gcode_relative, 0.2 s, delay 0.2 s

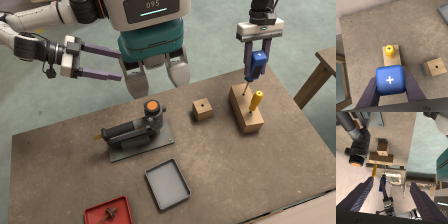R 334 -180 290, 15 87 -47, -98 17 0, 88. L 467 265 226, 41 -6 -91, -15 -99 0, 42. Camera 884 -142 854, -50 10 -86, 30 95 -6

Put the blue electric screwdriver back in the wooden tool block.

T2 G91 G1 X0.5 Y0.2 Z-24.3 A0.0 B0.0 C0.0 S31.8
